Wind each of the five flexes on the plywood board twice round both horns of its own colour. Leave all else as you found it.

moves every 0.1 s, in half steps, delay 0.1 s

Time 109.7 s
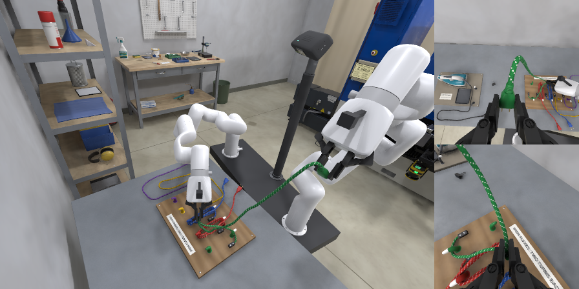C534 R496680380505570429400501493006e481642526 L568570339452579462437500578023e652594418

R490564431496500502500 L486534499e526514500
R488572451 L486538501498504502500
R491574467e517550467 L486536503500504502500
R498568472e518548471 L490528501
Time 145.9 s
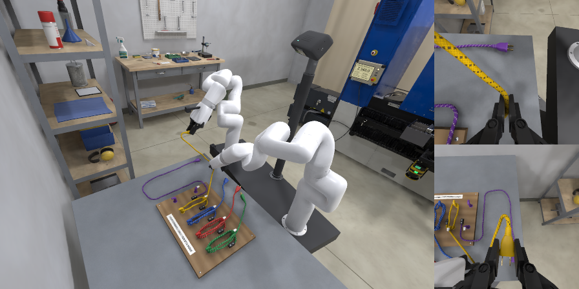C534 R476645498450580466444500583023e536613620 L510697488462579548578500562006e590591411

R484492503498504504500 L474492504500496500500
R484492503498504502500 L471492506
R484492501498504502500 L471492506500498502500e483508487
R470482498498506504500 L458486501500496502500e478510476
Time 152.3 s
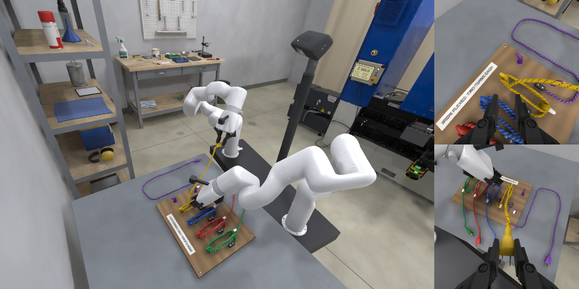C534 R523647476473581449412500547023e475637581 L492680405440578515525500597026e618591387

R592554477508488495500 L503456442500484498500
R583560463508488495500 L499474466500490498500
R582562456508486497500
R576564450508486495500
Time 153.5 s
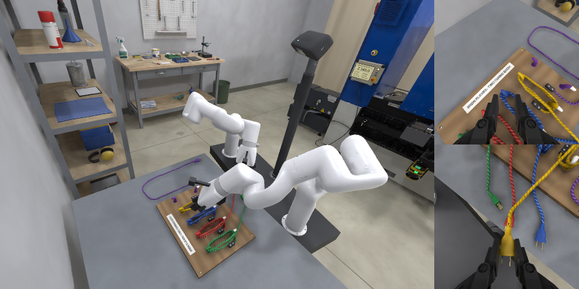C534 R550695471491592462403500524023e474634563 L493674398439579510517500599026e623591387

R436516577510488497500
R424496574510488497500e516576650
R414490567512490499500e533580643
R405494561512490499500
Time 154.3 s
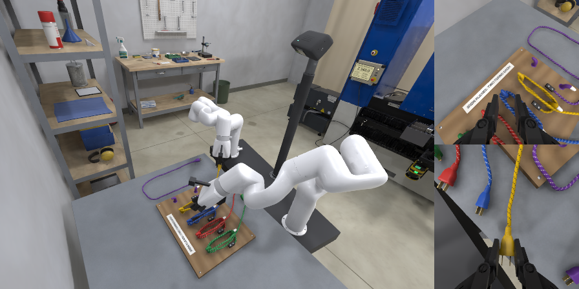C534 R519701492498596472400501510023e486658609 L492675398439579510517500599026e623591387

R482544503
R492526501
R496510500502500500519
R498504500
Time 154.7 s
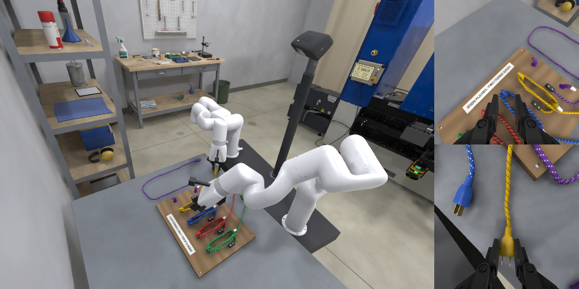C534 R516707493498596472400500510025e488659612 L492674398439579510517500599026e623591387

hold
hold
R500494500e498506498 L498502506500500500497
R500474500e496504496 L490506529500496500500
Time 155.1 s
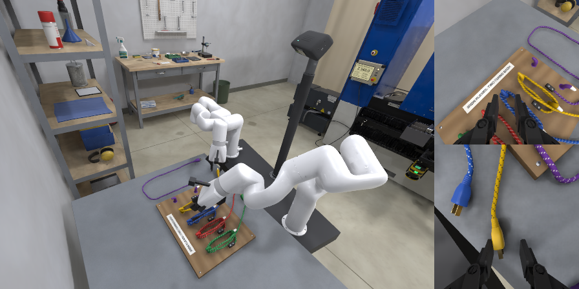C534 R516707493498596473400500510042e487659611 L492675398439579510517500599023e622591387

R498450500500502500500e493496491 L479514557500494500500
R494426502500512500500e491482487 L469518586500492500500
R490420505500520500500e493474489 L467522590500490500500
R483438513500522500500e502480500 L469516582500490502500
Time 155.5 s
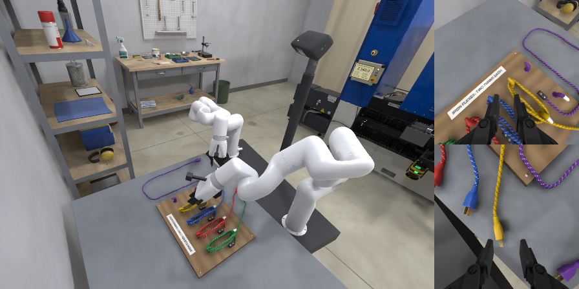C534 R515694493495596472401500517042e486657610 L487678412439579507512500599023e612587400

R474462518502522500500 L477514558500492502500
R470476522502522500500 L480512547500494500500
R470478522500520500500 L484512547500496500500
R464482527500522500504 L480508555500494502500
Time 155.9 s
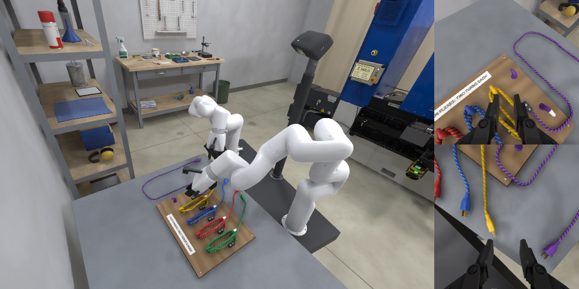C534 R510688497491596474405500532042e489655613 L483681424439579505507499600023e606587413

R442492542500532500500 L470514576498490502500
R425502558500542500500 L462528603498488500500
R421510562500544498500e568528554 L461532613498488500500e464536622
R427510556502540500500e559522541 L464528599500488500500e473542608
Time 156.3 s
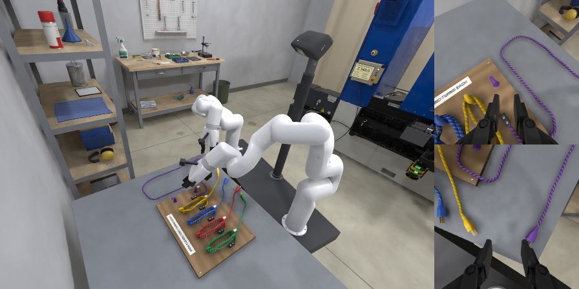C534 R497687507485596476416500555046e501659623 L476685441439579500499500600023e599591436

R438508549500534500500 L469522590500490502500
R453506536500526500500 L476516568500492502500
R474504520500514500500 L487510533
hold
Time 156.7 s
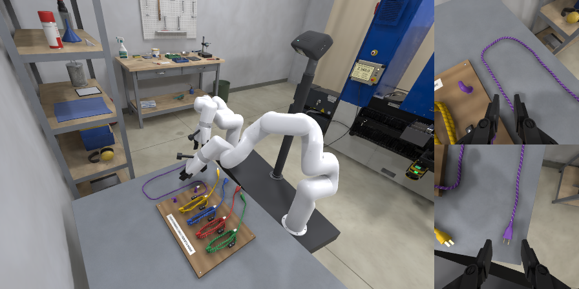C534 R486689515482596480428501570046e509661628 L471688456438579496494500600023e597598450

hold
hold
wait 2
R500500498
R500500496 L498498498
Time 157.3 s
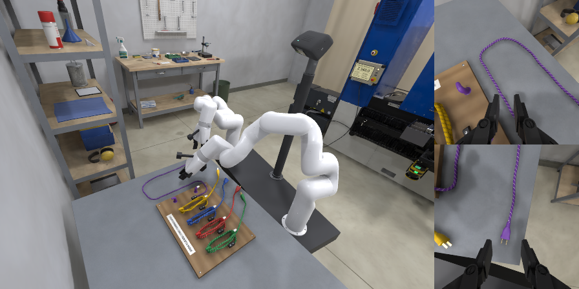C534 R486689515481596480428501570046e509661628 L471688455438579496494500600023e596597450

hold
hold
hold
Re508484505
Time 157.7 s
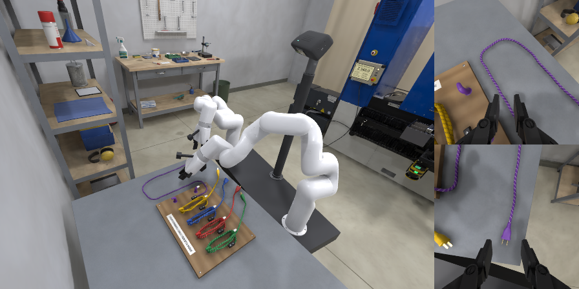C534 R486689515481596480428500570046e508661628 L471688455438579496494500600023e596597449

Re537436515
Re569390520
Re587372511
Re596372498
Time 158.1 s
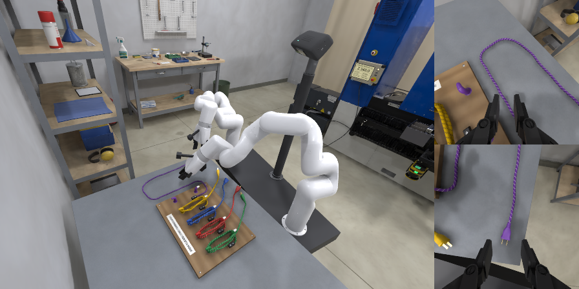C534 R486689515481596480428500570046e519642630 L471688455438579496494500600023e596597449

Re600382482
Re601394470
Re600404458
Re594416449
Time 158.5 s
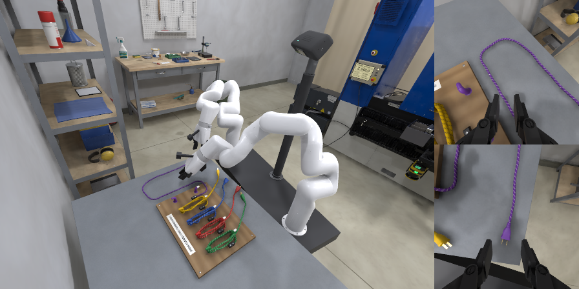C534 R486688515481596481428500570046e539619625 L471688455438579496494500600023e596597449

Re589428443
R500508500e579440440 L500506500
R500536500500504500500e547448442 L500536500500502500500
R502568502500506500500e511450443 L500566500
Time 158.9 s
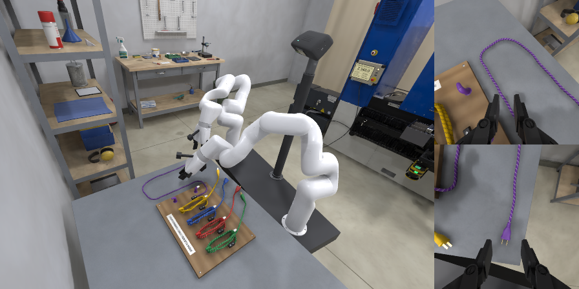C534 R486689515481596480428500570046e553606613 L470689455438579496494500600023e595598449

R504580502e491452443 L500576500
R504568502498502500500 L500562502500502500500
R502552500 L498548500500502500500
R500536500 L500534500
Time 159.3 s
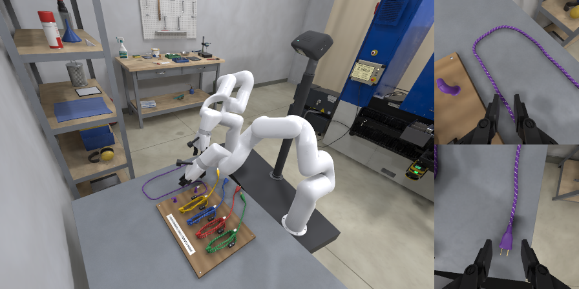C534 R487704515481596481430500572046e550597601 L470703455439579497495500600023e587602450

R500520500 L500520500
L500512500
R500500500
hold
